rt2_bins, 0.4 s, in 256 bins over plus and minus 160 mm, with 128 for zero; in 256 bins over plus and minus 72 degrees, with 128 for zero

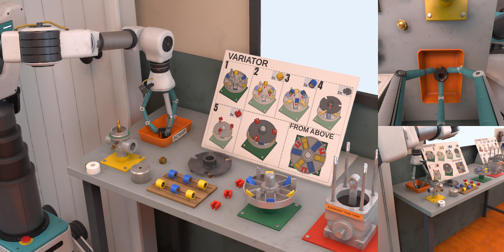R 495 264 25, 0 0 -100, -89 45 0, 37, tips 0 -25 199, 22 13 199, -22 13 199. Camera 1702 -989 952, -58 66 -47, 77 64 -5

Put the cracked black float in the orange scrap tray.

0 128 128 152 128 128 127 190 128 126 128 130 129 128 125 129 128
